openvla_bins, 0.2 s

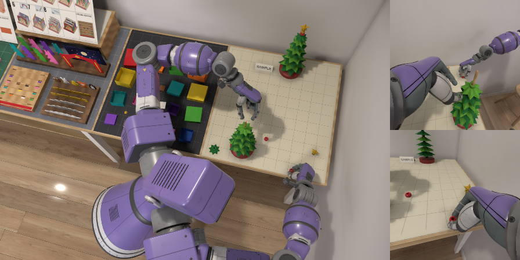R 402 167 1431, -25 4 97, 70 -68 21, 6, tips 15 31 125, 15 60 126, 7 43 74, -10 40 66. L 198 -50 1296, -1 82 57, -99 -11 13, 13, tips 16 -27 124, 15 -65 126, 7 -44 65, -10 -42 58. Base. Camera 1437, -8 -36 -93

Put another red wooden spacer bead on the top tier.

128 128 128 128 128 128 0 128 128 127 128 128 127 128 128 127 128 128 128 144 125 156 137 136 147 58 127 128 128 128 126 128 128 128 131 128 128 130 128 128 128
